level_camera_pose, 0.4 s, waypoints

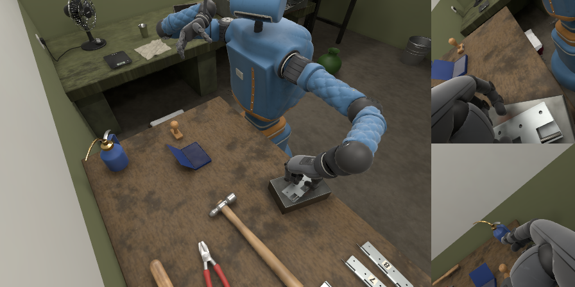R -97 412 860, 27 27 -93, -96 18 -22, 96, tips 17 -13 122, 29 106 123, 6 107 125, -18 107 121. L 232 608 360, 7 99 -10, 73 -11 -67, 16, tips 17 -23 108, 26 -69 109, 6 -44 74, -13 -40 66. Camera 675, -3 76 65, 100 4 0
R476603465527527407404518478096t500500500i500500500m500500500r500500500 L558652340507599490573489433016t500500500i500500500m500500500r500500500

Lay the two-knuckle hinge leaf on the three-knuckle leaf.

L559639341502595469574478436017t499500501
